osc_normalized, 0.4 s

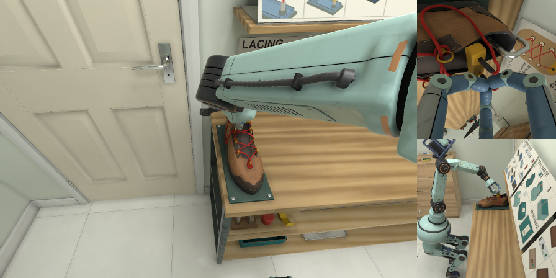R 519 53 969, 58 -42 -70, 59 -37 72, 1, tips 0 -5 130, 9 4 133, -9 4 134. Base. Head -5 46. Camera 91 203 1305, 70 -6 -72, -8 -100 0

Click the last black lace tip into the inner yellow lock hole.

[0.005, 0.002, -0.016, -0.025, 0.044, 0.000, 0.94, 0.000, 0.000, 0.000, 0.000, 0.000, 0.000, 0.000, 0.000, -0.006, 0.000, 0.000, 0.000, 0.000, 0.000]
